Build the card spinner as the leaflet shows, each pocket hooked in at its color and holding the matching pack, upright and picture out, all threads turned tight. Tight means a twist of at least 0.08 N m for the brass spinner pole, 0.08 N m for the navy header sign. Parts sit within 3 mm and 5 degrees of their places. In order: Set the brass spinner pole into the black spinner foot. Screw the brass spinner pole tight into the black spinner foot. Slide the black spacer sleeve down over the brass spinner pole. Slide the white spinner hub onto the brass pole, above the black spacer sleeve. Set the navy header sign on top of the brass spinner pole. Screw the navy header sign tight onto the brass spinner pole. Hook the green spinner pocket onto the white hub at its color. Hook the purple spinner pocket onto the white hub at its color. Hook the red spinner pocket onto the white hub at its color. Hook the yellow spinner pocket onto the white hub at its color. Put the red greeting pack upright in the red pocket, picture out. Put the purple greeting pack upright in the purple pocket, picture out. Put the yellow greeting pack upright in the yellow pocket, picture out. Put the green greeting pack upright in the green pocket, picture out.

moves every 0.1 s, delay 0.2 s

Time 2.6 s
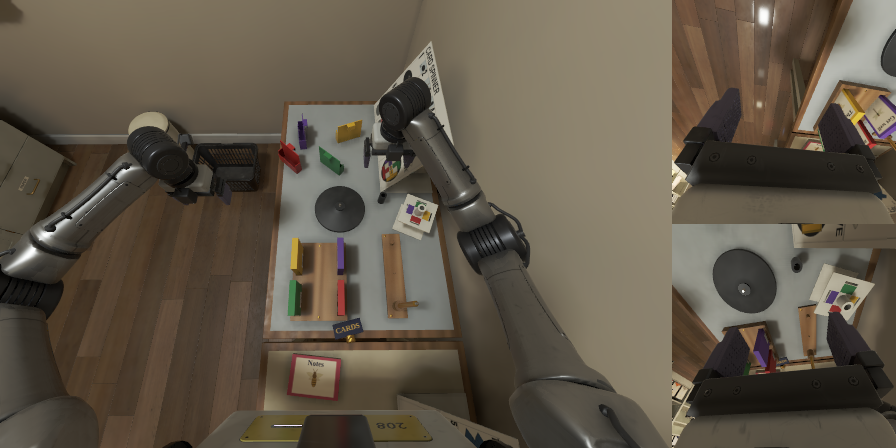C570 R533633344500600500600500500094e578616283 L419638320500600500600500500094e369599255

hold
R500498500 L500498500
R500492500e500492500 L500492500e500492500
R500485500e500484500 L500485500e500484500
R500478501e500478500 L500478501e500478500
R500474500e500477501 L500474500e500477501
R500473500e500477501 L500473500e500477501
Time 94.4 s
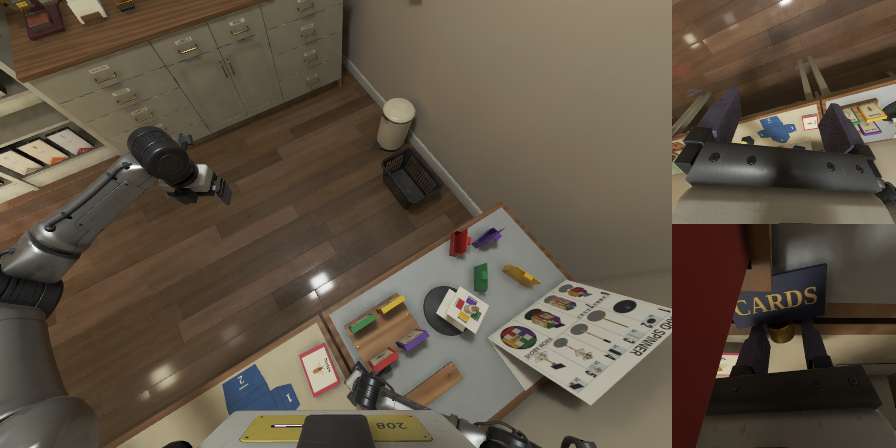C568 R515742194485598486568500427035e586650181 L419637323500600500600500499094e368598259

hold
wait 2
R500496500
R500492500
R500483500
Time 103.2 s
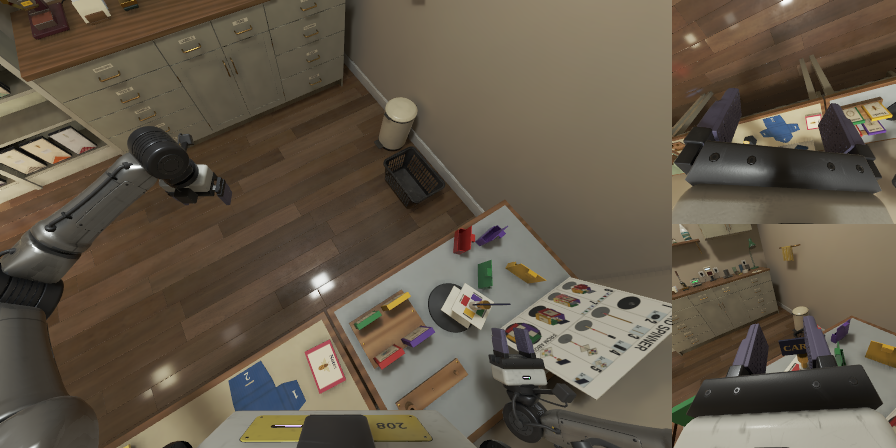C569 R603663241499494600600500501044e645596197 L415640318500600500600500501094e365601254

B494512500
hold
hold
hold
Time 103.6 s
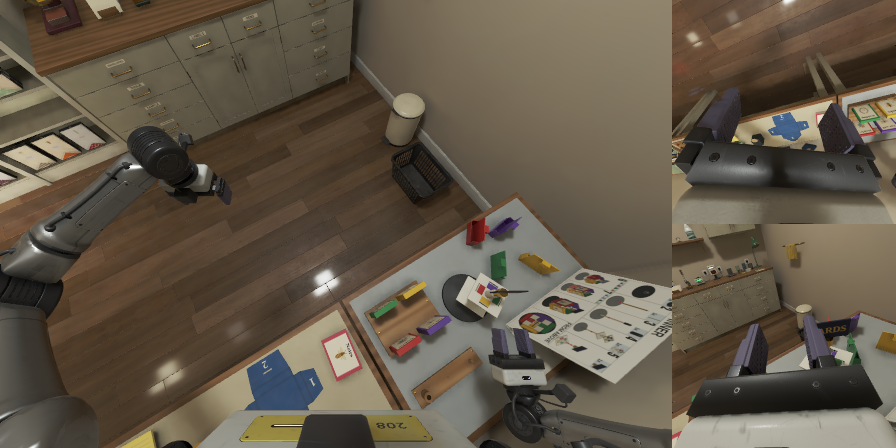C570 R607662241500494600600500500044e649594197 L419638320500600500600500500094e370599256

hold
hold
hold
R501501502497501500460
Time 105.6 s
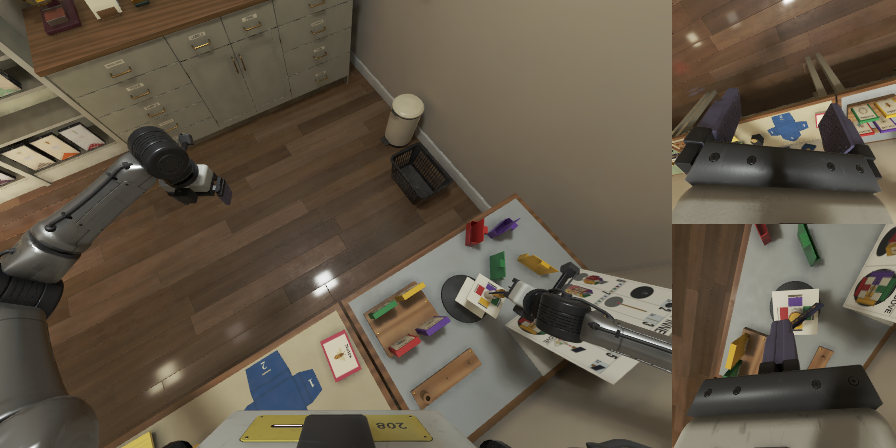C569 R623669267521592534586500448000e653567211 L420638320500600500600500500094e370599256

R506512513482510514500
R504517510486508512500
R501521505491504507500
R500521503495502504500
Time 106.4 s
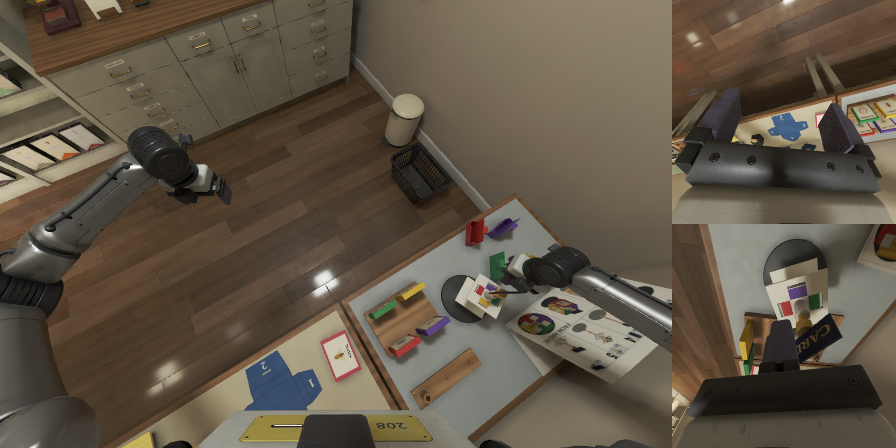C569 R627681274500600500575500434000e651586213 L420638320500600500600500500094e370599256

hold
hold
R515499493
R528499484
R528499472
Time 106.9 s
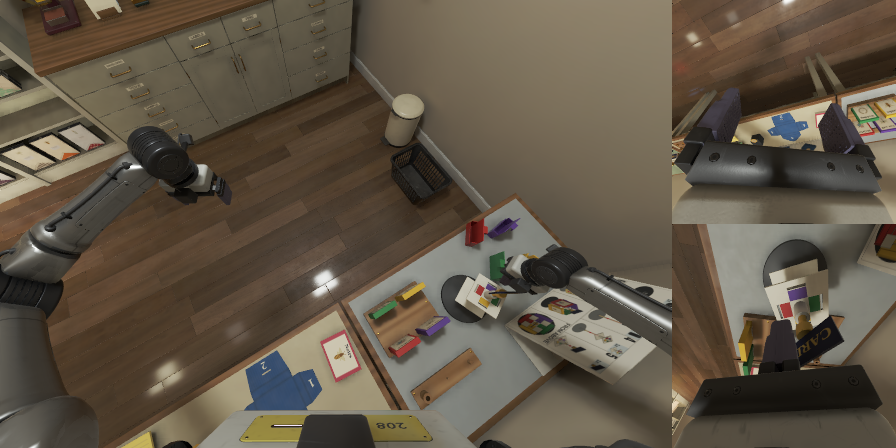C569 R627682274500600500575500434000e651588213 L420638320500600500600500500094e370599256

R514500464
R496501462
R481500467
R467500480500500500500
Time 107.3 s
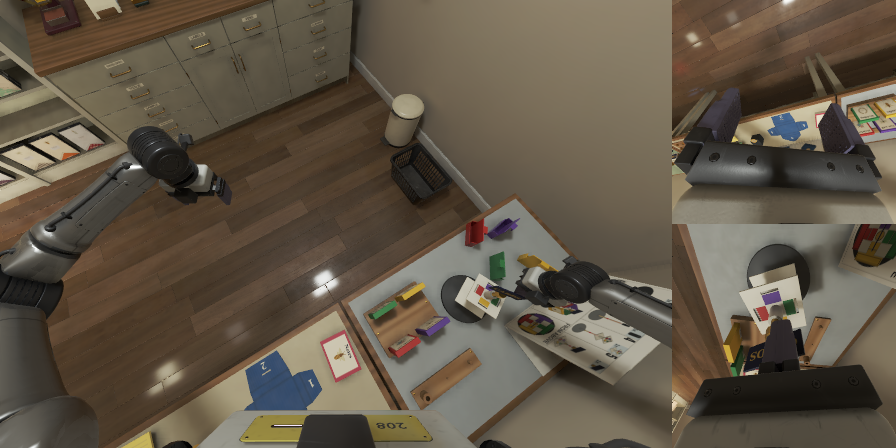C569 R635681264500600500575500434000e653576211 L420638320500600500600500500094e370599256

R462500494
R465500512
R472500526
R485500536
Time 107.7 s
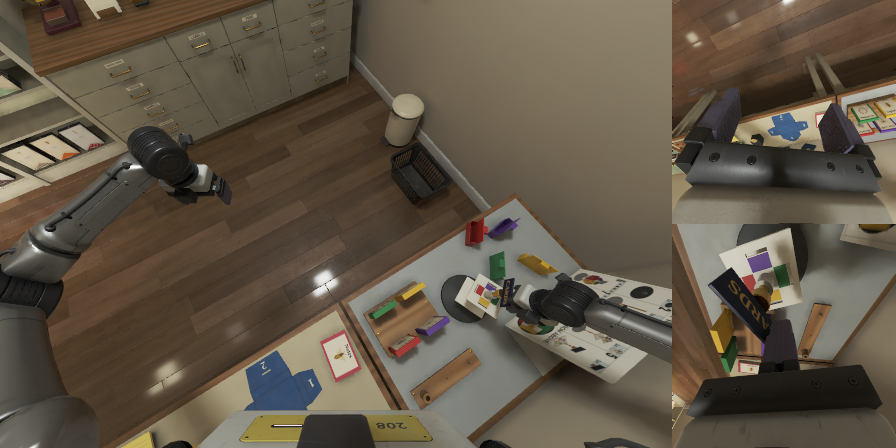C569 R624681255500600500575500434000e653573211 L420638320500600500600500500094e370599256

R502500539
R520500533
R531500523
R538500505
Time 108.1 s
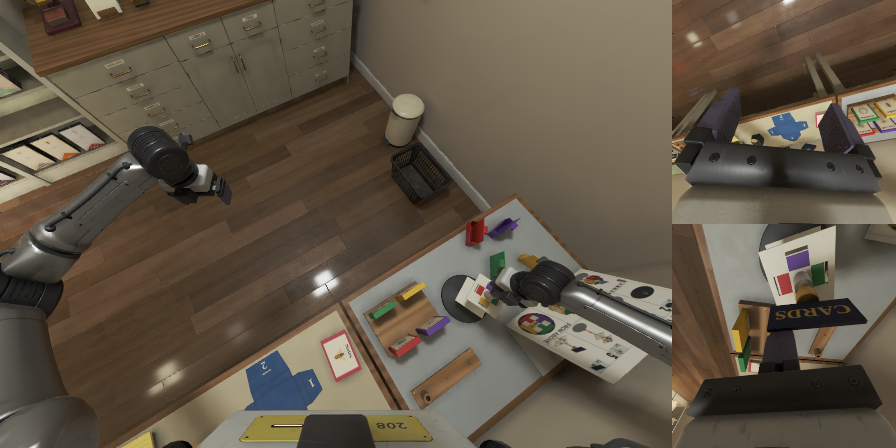C569 R618682268500600500575500434000e651586211 L420638320500600500600500500094e370599256

R537500489
R528500474
R517499465
R497500462
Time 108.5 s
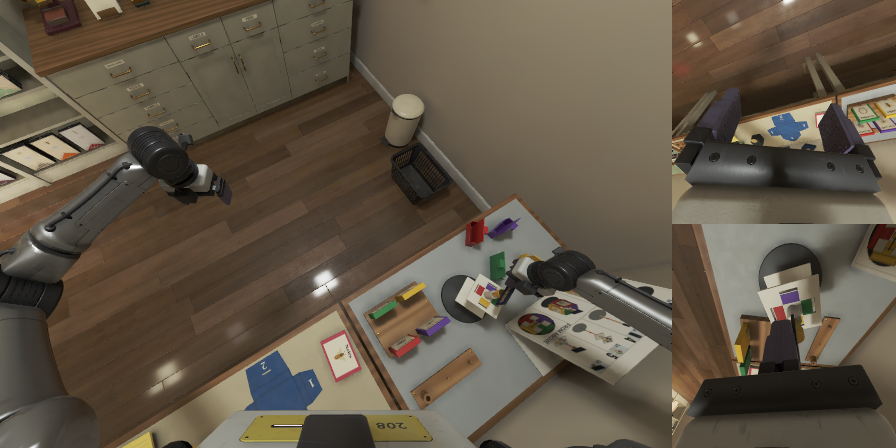C569 R632682272500600500575500434000e652583212 L420638320500600500600500500094e370599256

R482500466
R468501478
R463500493
R464500510
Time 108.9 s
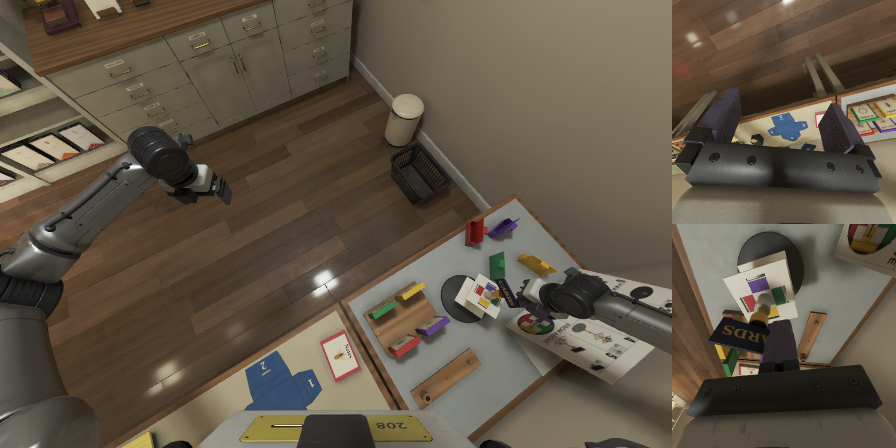C569 R632681258500600500575500434000e653571211 L420638320500600500600500500094e370599256

R470500525
R484500535
R500500538
R519500533
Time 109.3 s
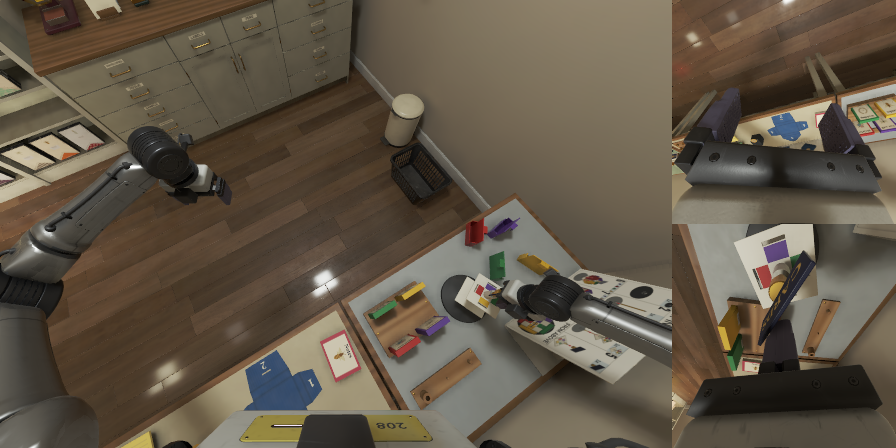C569 R619681260500600500575500434000e652580210 L420638320500600500600500500094e370599256

R530500524
R538499507
R537499492
R529500475
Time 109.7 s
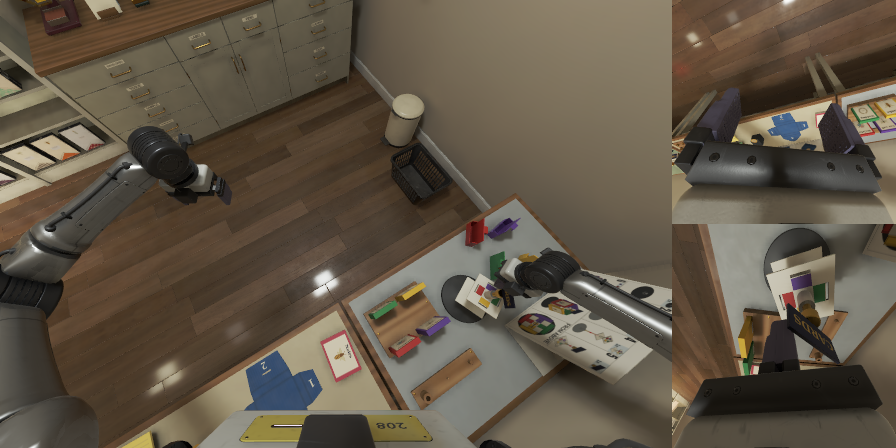C569 R624682273500600500575500434000e651588212 L420638320500600500600500500094e370599256

R518500465
R499500462
R483500466
R469501477
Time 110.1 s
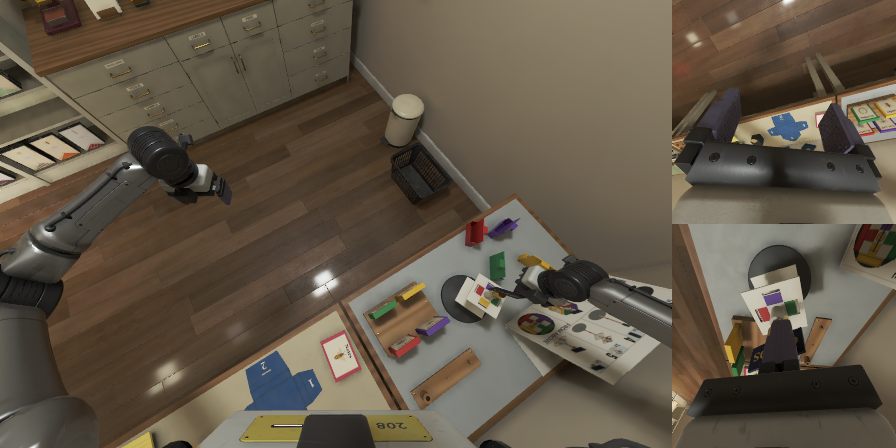C569 R636681265500600500575500434000e653576211 L420638320500600500600500500094e370599256

R463500491
R463500508
R470500523
R483500534
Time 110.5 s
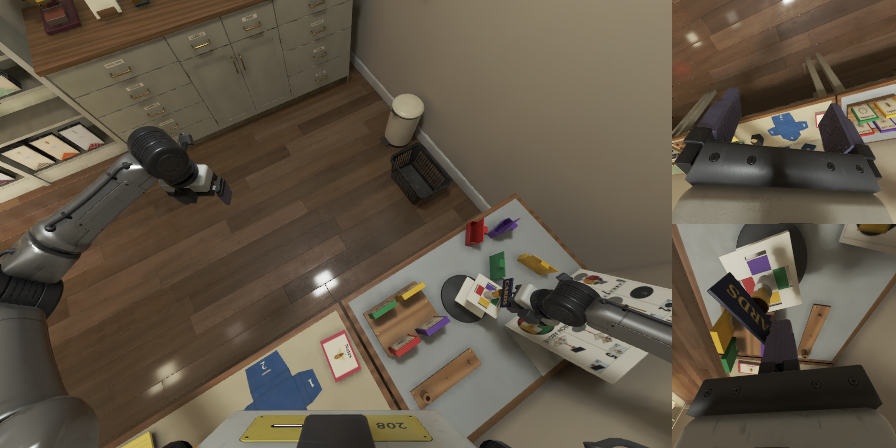C569 R625681255500600500575500434000e653573211 L420638320500600500600500500094e370599256

R499500539
R517500534
R529500525
R537499508
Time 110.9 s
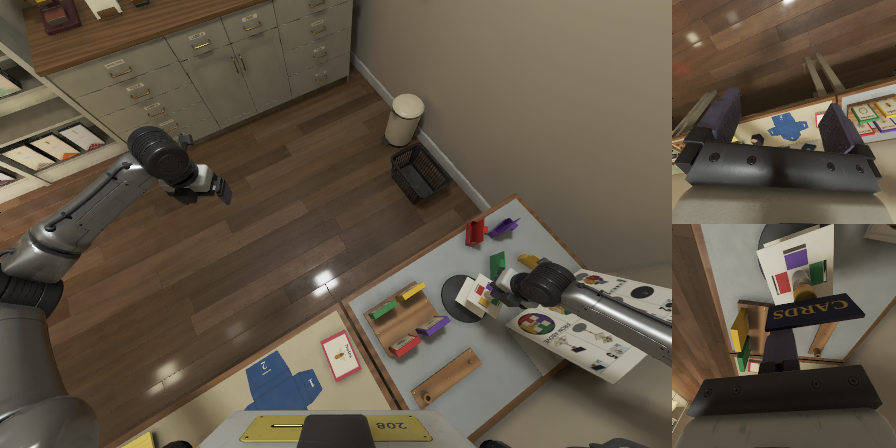C569 R618682267500600500575500434000e651586211 L420638320500600500600500500094e370599256

R538499493
R530500476
R520500466
R501500462
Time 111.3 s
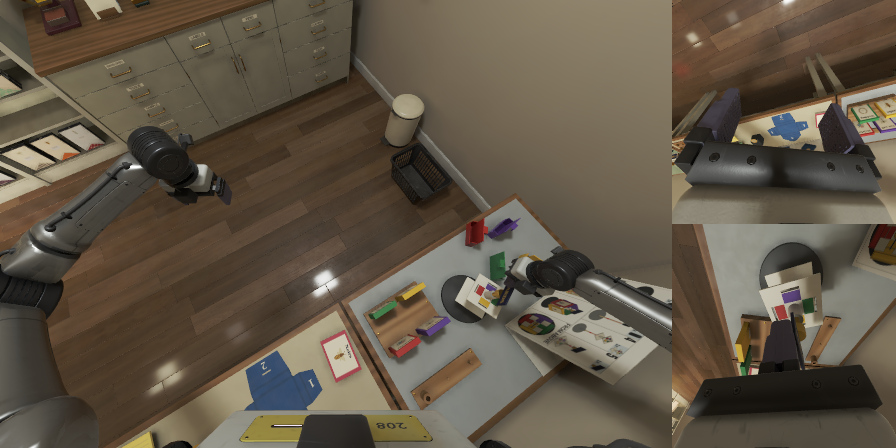C569 R631681272499600500575500434000e652584212 L420638320500600500600500500094e370599256

R485500465
R470501476
R463500489
R463500507
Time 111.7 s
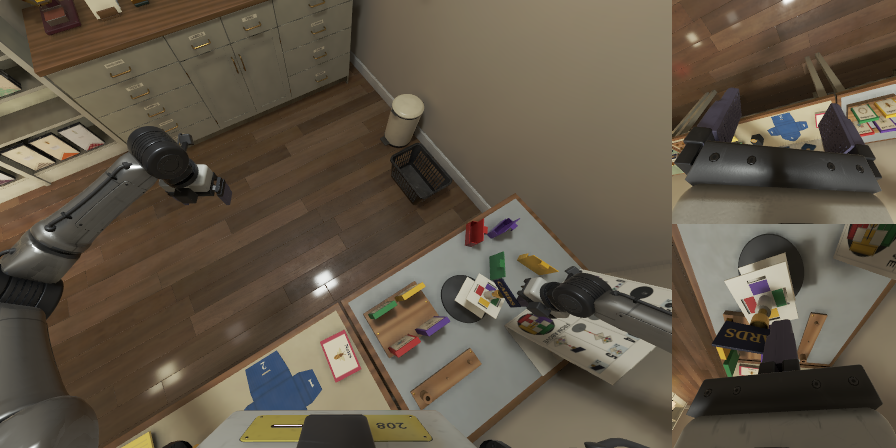C569 R633681258500600500575500434000e653571211 L420638320500600500600500500094e370599256

R469500522
R482500534
R496500539
R515500536
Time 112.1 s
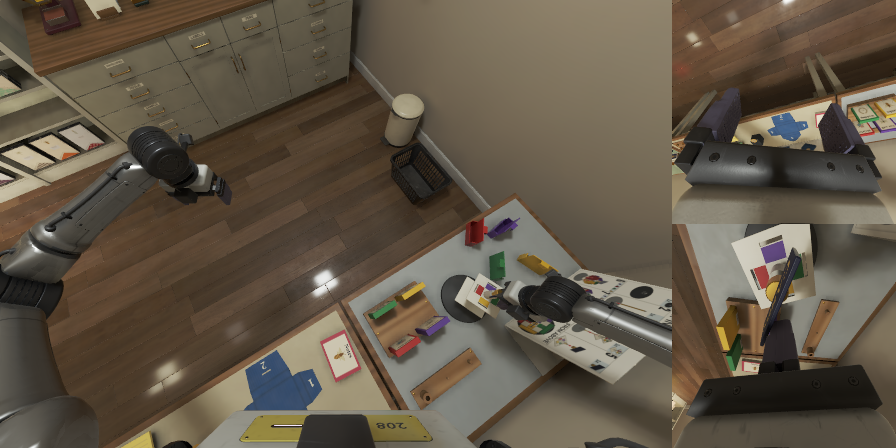C569 R619681259500600500575500434000e652579210 L420638320500600500600500500094e370599256

R526499527
R521494514
R509489503500498500500
R502486494500490500500
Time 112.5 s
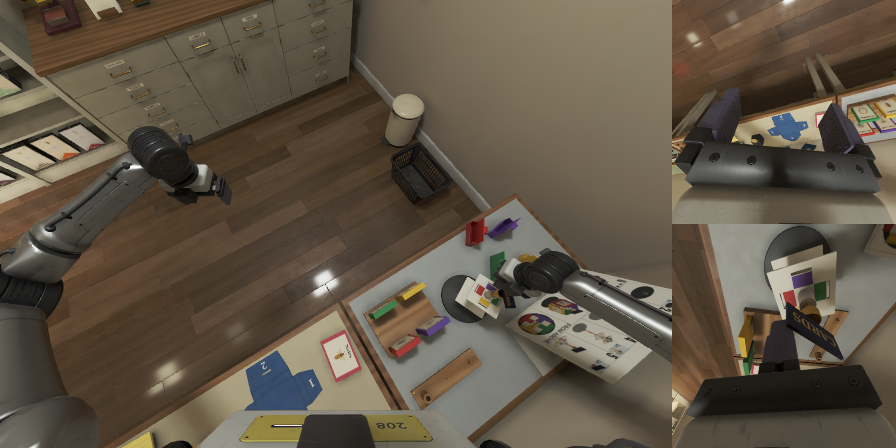C569 R623681273500600500575500434000e651588212 L420638320500600500600500500094e370599256

R502485488500482499500
R503489482500473499500
R503494479500469500534
R502497482500474501500
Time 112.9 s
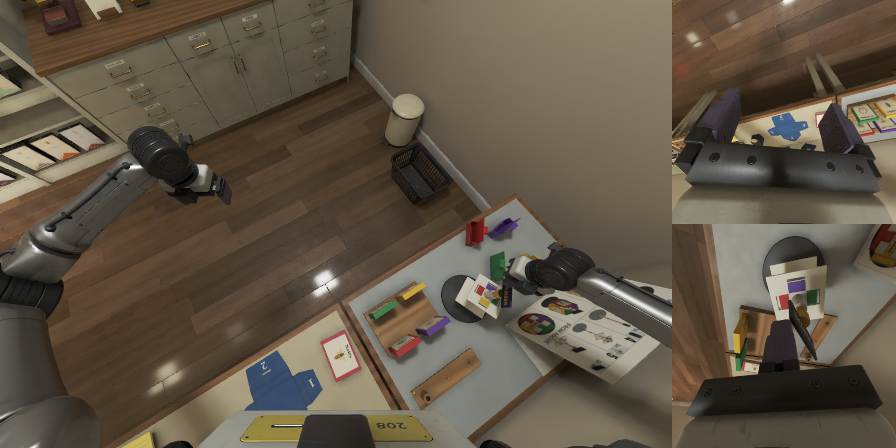C569 R626676272500600500583500444000e652581212 L420638320500600500600500500094e370599256

R502498488500482500500
R501499494500491500500
hold
hold
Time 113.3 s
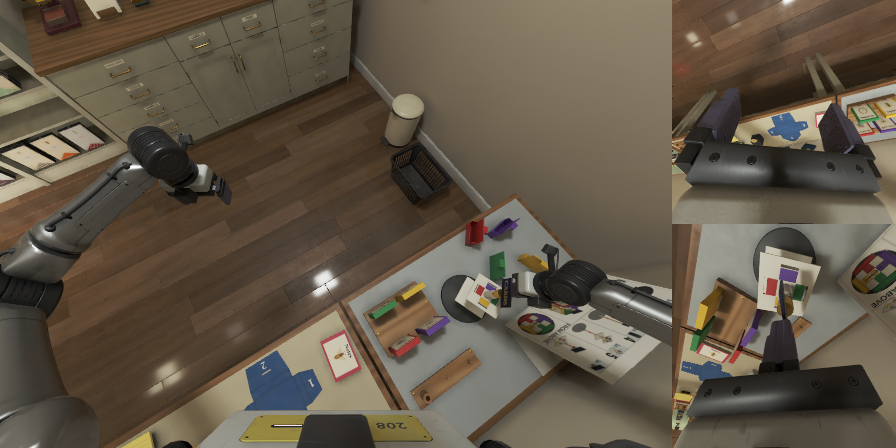C569 R626674265500600500597500478000e653572212 L420638320500600500600500500094e370599256

R500500501500500500500
hold
R500500500
hold
